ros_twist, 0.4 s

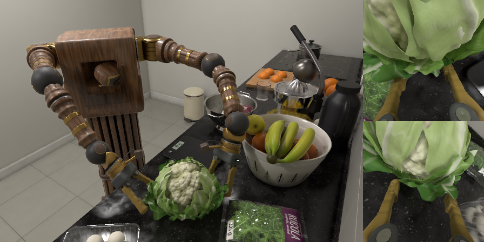R 632 144 41, 42 66 -63, 90 -39 19, 100. L 632 363 45, 27 -35 -90, -93 -34 -15, 80. Camera 1186 157 621, -85 15 -50, 19 98 -3

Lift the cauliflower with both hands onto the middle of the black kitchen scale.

right_twist: {linear: {x: -0.001, y: 0.002, z: 0.027}, angular: {x: -0.02, y: 0.00, z: -0.14}}
right_gripper: {position: 0.100}
left_twist: {linear: {x: -0.001, y: 0.005, z: 0.029}, angular: {x: 0.00, y: 0.00, z: 0.00}}
left_gripper: {position: 0.080}
